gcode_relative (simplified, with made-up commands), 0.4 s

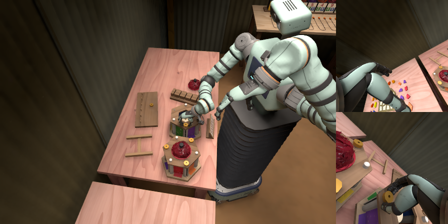R 437 -18 1021, 0 2 -100, 84 -55 -1, 30, tips 13 19 104, 21 61 105, 6 62 105. L 421 342 1529, 0 0 -100, -100 0 0, 81, tips 13 10 103, 18 -89 104, 3 -90 105. Base. Camera 684 683 1987, -13 -64 -76, -97 24 -3

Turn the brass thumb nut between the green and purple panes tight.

T1 G91 G1 X1.9 Y1.9 Z3.6 A-1.1 B-0.3 C13.7 S35.9
T1 M100 (index) -0.7 -0.9 0.4
T2 G91 G1 X0.2 Y0.9 Z-0.3
